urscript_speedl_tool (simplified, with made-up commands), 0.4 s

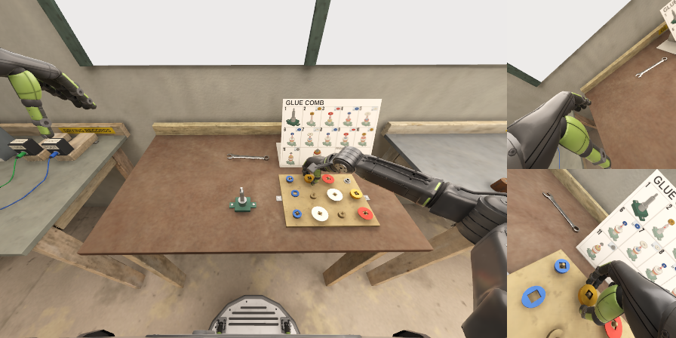R 238 537 470, -1 100 1, -28 -2 96, 38, tips 15 19 125, 24 72 126, 6 72 125, -10 40 66, -21 39 60. L -391 181 330, 0 100 0, 0 0 -100, 96, tips 15 12 123, 21 -106 124, 4 -106 125, -13 -107 122, -28 -104 102. Base. Head 0 46. Camera 562, 0 72 69, 100 0 0

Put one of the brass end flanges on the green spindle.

right: speedl(in_tool([0.002, 0.001, -0.023, 0.00, 0.00, 0.00]), a=5)
right: rq_move(199)
right: set_thumb([0.002, 0.018, -0.002])
right: set_index([-0.002, -0.010, -0.002])
right: set_middle([0.000, -0.008, -0.002])
right: set_ring([0.000, 0.000, -0.011])
right: set_little([0.002, 0.002, -0.011])
left: speedl(in_tool([0.000, 0.000, 0.000, 0.00, 0.00, 0.00]), a=5)
left: rq_move(0)
left: set_thumb([0.000, 0.000, 0.000])
left: set_index([0.000, 0.000, 0.000])
left: set_middle([0.000, 0.000, 0.000])
left: set_ring([0.000, 0.000, 0.000])
left: set_little([0.000, 0.000, 0.000])
set_base([0.000, 0.000, 0.000])
set_head([0.00, 0.00])
